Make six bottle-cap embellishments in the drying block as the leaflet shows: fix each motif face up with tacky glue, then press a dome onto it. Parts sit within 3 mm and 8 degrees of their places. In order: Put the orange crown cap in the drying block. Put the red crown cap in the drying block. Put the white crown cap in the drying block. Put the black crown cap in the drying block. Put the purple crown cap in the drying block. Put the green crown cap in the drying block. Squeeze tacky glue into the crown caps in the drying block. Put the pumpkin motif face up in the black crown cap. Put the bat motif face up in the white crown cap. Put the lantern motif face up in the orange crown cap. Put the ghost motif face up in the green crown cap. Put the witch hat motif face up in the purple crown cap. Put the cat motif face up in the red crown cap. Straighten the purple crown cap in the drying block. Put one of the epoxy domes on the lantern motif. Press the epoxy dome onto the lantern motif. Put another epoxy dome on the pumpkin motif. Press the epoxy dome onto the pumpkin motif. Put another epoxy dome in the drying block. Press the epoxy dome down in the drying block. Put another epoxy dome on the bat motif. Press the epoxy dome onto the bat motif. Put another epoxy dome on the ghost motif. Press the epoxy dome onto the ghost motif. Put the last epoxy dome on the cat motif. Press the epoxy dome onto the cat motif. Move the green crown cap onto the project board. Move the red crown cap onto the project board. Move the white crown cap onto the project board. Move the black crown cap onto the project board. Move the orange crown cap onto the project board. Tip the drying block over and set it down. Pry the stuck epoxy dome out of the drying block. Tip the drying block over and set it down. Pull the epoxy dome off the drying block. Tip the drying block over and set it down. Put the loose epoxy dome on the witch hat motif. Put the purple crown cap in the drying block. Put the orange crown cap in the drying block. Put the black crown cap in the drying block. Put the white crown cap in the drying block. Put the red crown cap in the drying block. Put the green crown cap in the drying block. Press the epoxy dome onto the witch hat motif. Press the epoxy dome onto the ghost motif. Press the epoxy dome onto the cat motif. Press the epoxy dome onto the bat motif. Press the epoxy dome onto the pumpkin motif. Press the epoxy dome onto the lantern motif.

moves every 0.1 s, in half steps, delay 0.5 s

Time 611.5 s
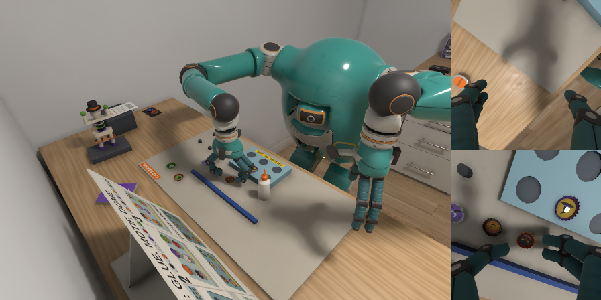C537 R496636397500600500593500463041t500470630i512529631m488528631e468583466 L566607347500600500522500597126t500573646i512429647m488429647e640558347

Rt500497498i500497498m500497498
Ri500498499m500498499
Rt500503500i500496500m500497500
Rm500497500
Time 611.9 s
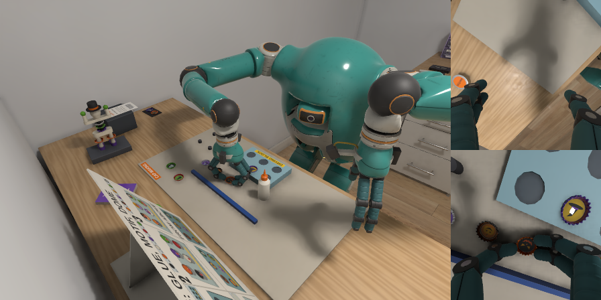C537 R496638397500600499593500463023t500479631i512520632m488519631e468585466 L565607347500600500522500597126t500573646i512429647m488429647e640558347

hold
Rt500503499
Ri500497499m500497499
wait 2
R500482500
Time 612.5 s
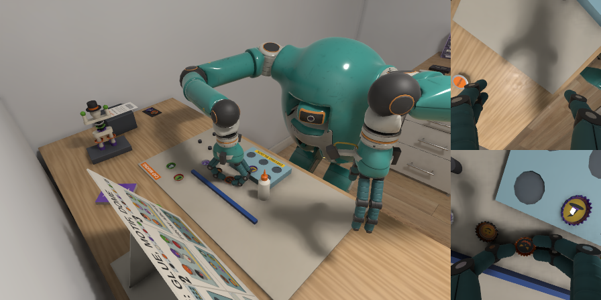C537 R496639397500600500593500463023t500477629i512517631m488517630e468585466 L565607347500600500522500597126t500573646i512429647m488429647e640558347

R501462501
R513454498500498500500t500503499i500497499m500497499
R530458498500496500500
R556472492500494500500
R580490490500492500500t500503499
R590498489500490500500e531492458
R586500490500490500500
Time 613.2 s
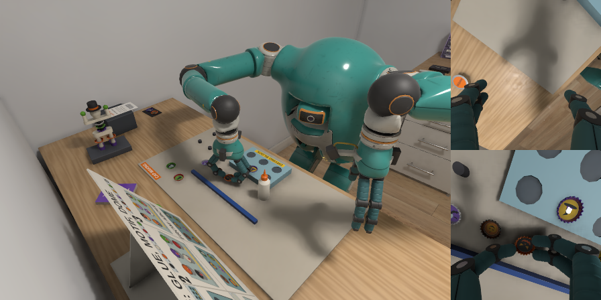C537 R496633397500600500593500463022t500478629i512516630m488516630e468582466 L565607347500600500522500597126t500573646i512429647m488429647e640558347

R565500492
R539502496501496499500
R518500498
hold
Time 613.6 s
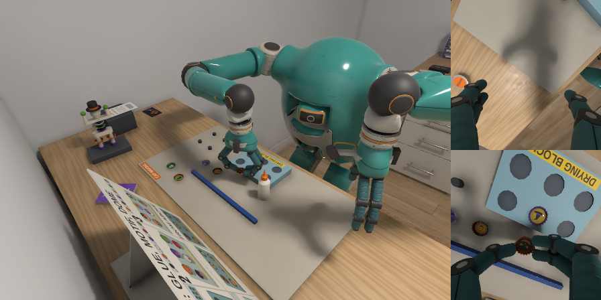C537 R510629395500600499595500468021t500478629i512516630m488516630e473580458 L565607347500600500522500597126t500573646i512429647m488429647e640557347

hold
hold
R501516499
R504530498499498499500
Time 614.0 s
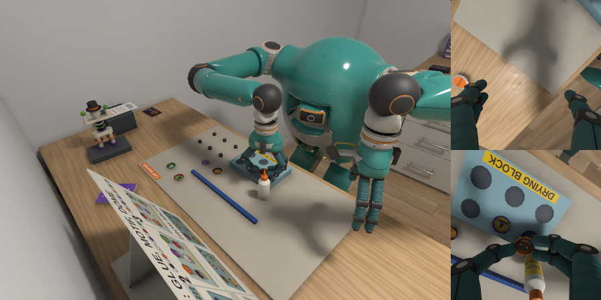C537 R522629394500600500596500473021t500478629i512516630m488516630e478579453 L565607347500600500522500597126t500573646i512429647m488429647e640557347

R503528500
R501514501
R500506500
hold
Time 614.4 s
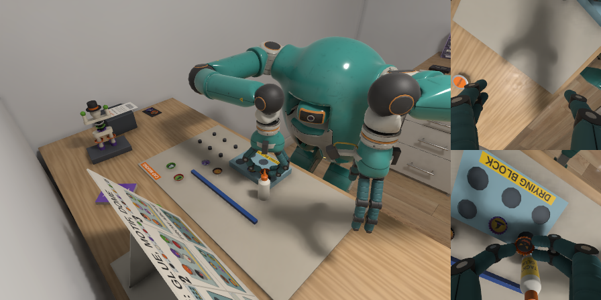C537 R523630394500600500596500472021t500478629i512516630m488516630e478580453 L565607347500600500522500597126t500573646i512429647m488429647e640557347

hold
Rt500501500i500499500m500499500
R500500500t500500501i500499500m500499500
Rt500498500i500502500m500502500
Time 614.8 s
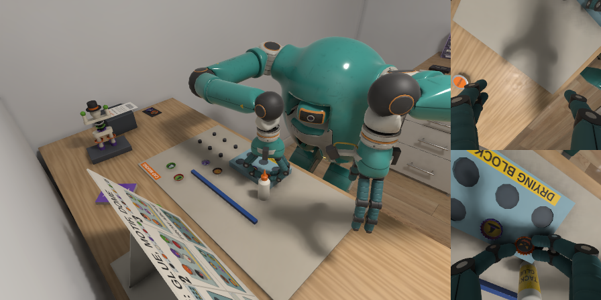C537 R523634394501600499596499473021t500478629i512516630m488516630e477583453 L565607347500600500522500597126t500573646i512429647m488429647e640557347

Rt500497500i500503500m500503500
Rt500495500i500505500m500505500
Rt500493500i500510500m500510500
Rt500490502i500513500m500513500
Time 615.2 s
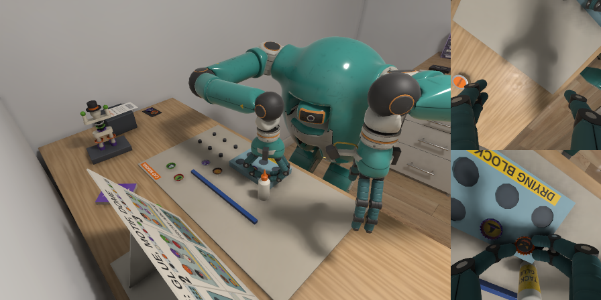C537 R523634394501600499596499473021t500477629i512516631m488516631e477583453 L565607347500600500522500597126t500573646i512429647m488429647e640557347

hold
Rt500494502
Rt500495502m500503500
hold
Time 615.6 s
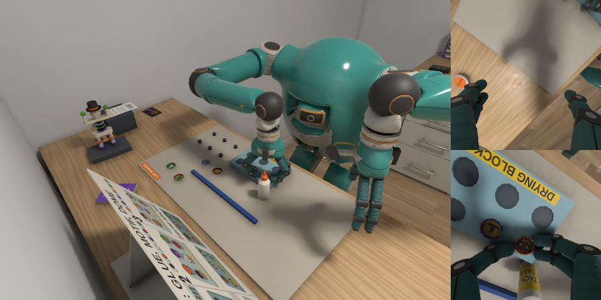C537 R523634394501600499596499473031t500473629i512521631m488521631e477583453 L565607347500600500522500597126t500573646i512429647m488429647e640557347

hold
Rt500497502
R500500500
R500494500
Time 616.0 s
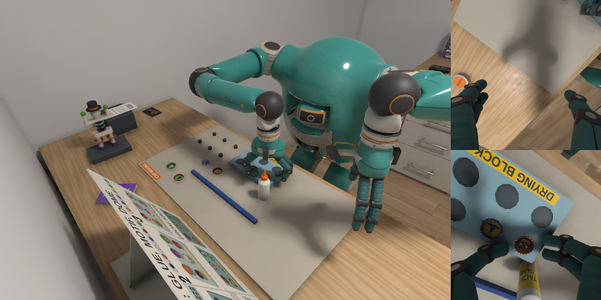C537 R523633394500600499596499473049t500465631i512532631m488532631e478582453 L566607347500600500522500597126t500573646i512429647m488429647e640557347

R499482501500500500500t500498502
R492472503500506500500t500501500
R479470508500516500500t500503497
R457476514500534500500t500504497
R430490525500556500500
R412502533501570501500e455494562
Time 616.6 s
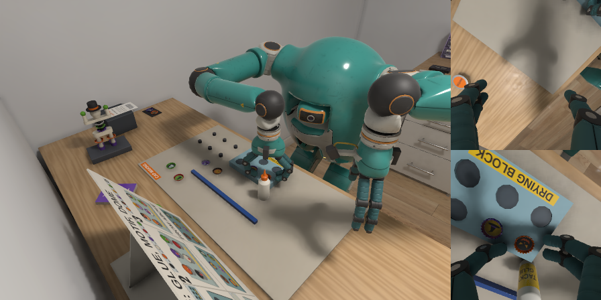C537 R523632394500600500596500473051t500463632i512532631m488532631e478581453 L565607347500600500522500597126t500573646i512429647m488429647e640557347

R406508536501576501500
R406516536500576500500
R408524534500574500500
R425524528501562499500
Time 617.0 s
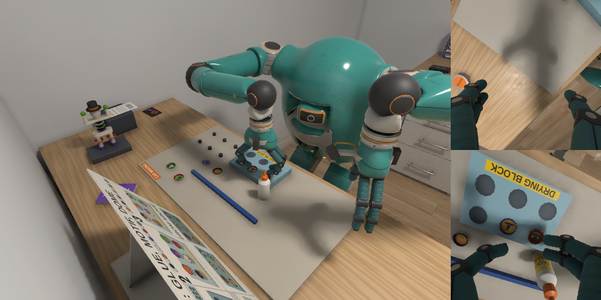C537 R514627397500600499586499449048t500467630i512532631m488532631e473579459 L566607347500600500522500597126t500573646i512429647m488429647e640557347

R448520520500542500500
R472512509501524501500
R489504503
hold
